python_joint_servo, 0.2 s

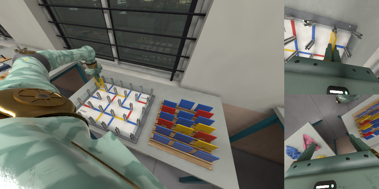R joints 115 -20 68 97 3 154 30, 403 -412 461, 0 0 -100, 0 100 0, 110. L joints 51 85 -62 63 120 -86 -69, 357 685 115, 0 0 -100, 95 33 0, 3. Torso joints 325. Base. Head 41 48. Camera 131 52 592, 51 44 -74, 65 -76 0
right.servo_j([2.004, -0.350, 1.179, 1.684, 0.052, 2.693, 0.523])
right.gripper.move(0.110)
left.servo_j([0.897, 1.478, -1.074, 1.106, 2.087, -1.506, -1.203])
left.gripper.move(0.003)
torso.move(0.325)
base.move(0.000, 0.000, 0.000)
head.move(0.708, 0.831)

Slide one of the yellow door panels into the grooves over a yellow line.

right.servo_j([2.004, -0.350, 1.179, 1.685, 0.052, 2.692, 0.523])
left.servo_j([0.854, 1.442, -1.091, 1.069, 2.068, -1.424, -1.246])
left.gripper.move(0.000)
base.move(0.000, 0.000, -0.001)
